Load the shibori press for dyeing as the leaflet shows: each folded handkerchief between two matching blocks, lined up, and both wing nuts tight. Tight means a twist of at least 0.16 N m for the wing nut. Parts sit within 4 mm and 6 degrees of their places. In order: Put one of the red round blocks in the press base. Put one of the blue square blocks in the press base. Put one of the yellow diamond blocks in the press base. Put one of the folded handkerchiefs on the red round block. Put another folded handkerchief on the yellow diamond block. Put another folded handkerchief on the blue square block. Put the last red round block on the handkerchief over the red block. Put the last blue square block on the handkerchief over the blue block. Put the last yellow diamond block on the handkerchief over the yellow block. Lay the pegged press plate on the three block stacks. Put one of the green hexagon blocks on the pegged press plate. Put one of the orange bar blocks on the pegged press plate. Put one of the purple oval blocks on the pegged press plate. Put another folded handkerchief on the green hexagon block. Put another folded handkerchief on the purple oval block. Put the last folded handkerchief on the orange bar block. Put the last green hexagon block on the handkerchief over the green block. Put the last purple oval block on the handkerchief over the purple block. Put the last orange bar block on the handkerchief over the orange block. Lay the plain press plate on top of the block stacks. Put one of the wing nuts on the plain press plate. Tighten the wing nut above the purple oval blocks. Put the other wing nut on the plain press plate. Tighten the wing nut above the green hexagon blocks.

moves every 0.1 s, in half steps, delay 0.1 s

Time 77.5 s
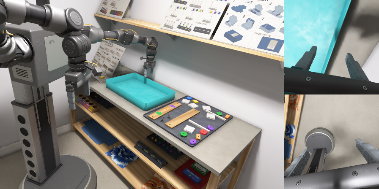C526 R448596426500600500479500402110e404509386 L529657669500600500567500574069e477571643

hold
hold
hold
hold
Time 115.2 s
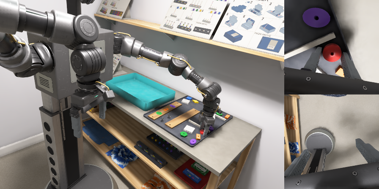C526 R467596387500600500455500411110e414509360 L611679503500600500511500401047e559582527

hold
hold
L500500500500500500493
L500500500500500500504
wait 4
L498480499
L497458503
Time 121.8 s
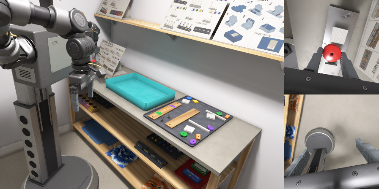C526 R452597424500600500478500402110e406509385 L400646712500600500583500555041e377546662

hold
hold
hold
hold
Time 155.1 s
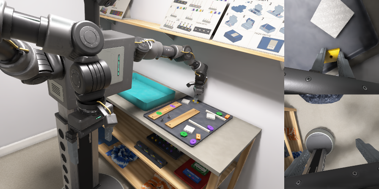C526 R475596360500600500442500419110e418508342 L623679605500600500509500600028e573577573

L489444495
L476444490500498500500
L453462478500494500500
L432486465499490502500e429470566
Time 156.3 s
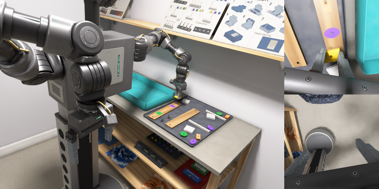C526 R475597360500600500442500419110e418509342 L578660581501600501461500592028e533560603

L425444529499464502500
L429446557497464501500
L428462578497468501500e398476511
L425480592499472502500e402484507
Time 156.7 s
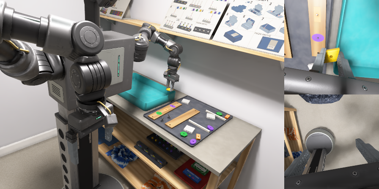C526 R475596360500600500442500419110e418509342 L563648589501600500438500579028e514553608

L424492594499482502500e410488502
L434498585500492500500
L450500563
L467500543
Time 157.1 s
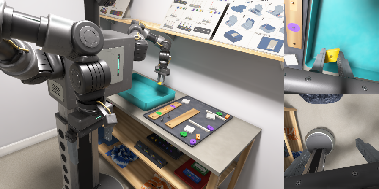C526 R475596360500600500442500419110e418508342 L548647608500600499430501571028e495551609

L483500521502500501500
hold
hold
hold
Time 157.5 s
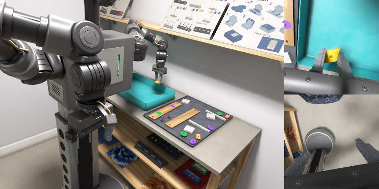C526 R475596360500600500442500419110e418508342 L545647612500600500430500571028e491550608

hold
hold
B494500504
B484500511
B472500520
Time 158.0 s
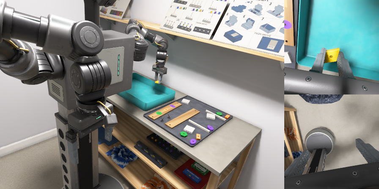C526 R475597360500600500442500419110e418508342 L544647612500600500430500571028e490550609

B461499527
L492500508 B451499534
R496496505 B444498538
B438498542
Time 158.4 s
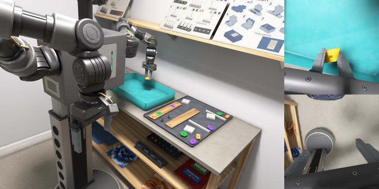C526 R472597374500600500448500414110e417508351 L521647630500600500424500565028e468550623

B436497544
L498498499 B434497545
B435497544
R497500501 B439498541
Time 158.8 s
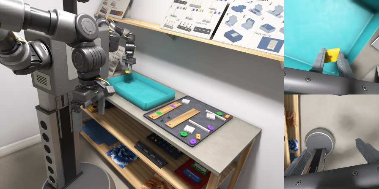C526 R465596396500600500460500408110e413508366 L479647657500600500416500554028e427550642

B443498538
B450498535
B459499529
L503500497 B470499520
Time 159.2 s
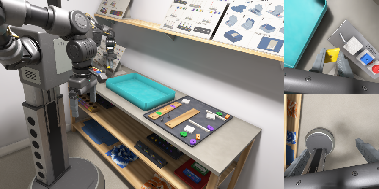C526 R455596416500600500471500404110e408508379 L438647676500600500410500544028e389550655

B481499512
R505504493 L506498496
R507504494 L508498497
hold
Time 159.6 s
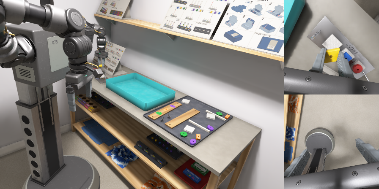C526 R450596422501600500475500403110e405508384 L424647682501600500409501541028e375550658

hold
hold
hold
hold
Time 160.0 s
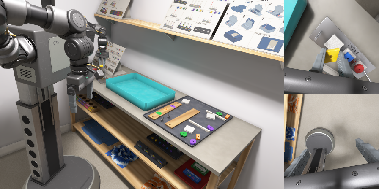C526 R451597421500600500475500403110e405509384 L425646681500600500409500541028e376550659

hold
hold
hold
L497502501
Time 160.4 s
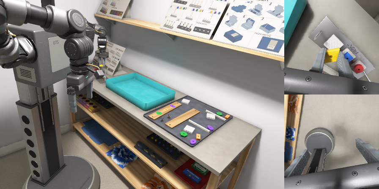C526 R451597421500600500475500403110e405508384 L425646681500600500409500541028e375550658

L498518506
L497536507
L497562512500498500500
L495580517
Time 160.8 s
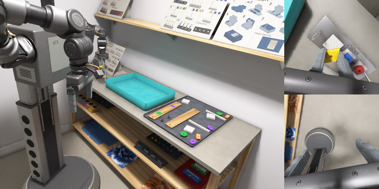C526 R451596421500600500475500403110e405508384 L424650682500600500409500541028e376552659

L496582516
L496572509
L497550503
L500530500
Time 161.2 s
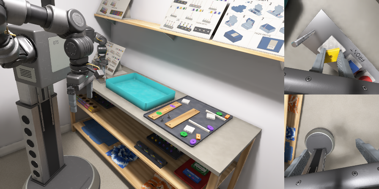C526 R451596422500600500475500403110e405508384 L423667685500600500408500540028e379563661

hold
L501502498
hold
hold
